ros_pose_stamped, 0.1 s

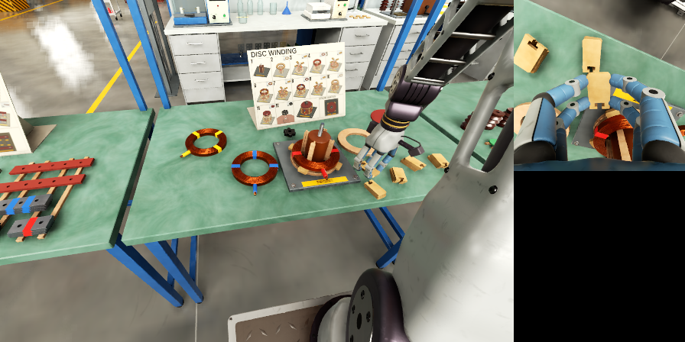R 676 -232 926, 0 0 -100, -38 92 0, 26, tips 18 -21 146, 18 21 146, -18 21 146, -18 -21 146. Base. Camera 294 176 1374, 68 -12 -72, -17 -99 0
pose: {position: {x: 0.6757, y: -0.2320, z: 0.9257}, orientation: {x: -0.194, y: 0.981, z: 0.001, w: 0.001}}
gripper: {position: 0.0260}
thumb: {thumb_x: 0.0184, thumb_y: -0.0214, thumb_z: 0.1462}
index: {index_x: 0.0184, index_y: 0.0206, index_z: 0.1461}
middle: {middle_x: -0.0184, middle_y: 0.0206, middle_z: 0.1462}
ring: {ring_x: -0.0184, ring_y: -0.0213, ring_z: 0.1461}
base: {forward: 0.0000, left: 0.0000, turn_left: 0.000}

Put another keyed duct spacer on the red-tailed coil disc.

pose: {position: {x: 0.7142, y: -0.1971, z: 0.9687}, orientation: {x: -0.291, y: 0.957, z: 0.001, w: 0.001}}
gripper: {position: 0.0114}
thumb: {thumb_x: 0.0184, thumb_y: -0.0030, thumb_z: 0.1386}
index: {index_x: 0.0184, index_y: -0.0050, index_z: 0.1352}
middle: {middle_x: -0.0184, middle_y: -0.0055, middle_z: 0.1356}
ring: {ring_x: -0.0184, ring_y: 0.0050, ring_z: 0.1345}
base: {forward: 0.0000, left: -0.0002, turn_left: 0.000}
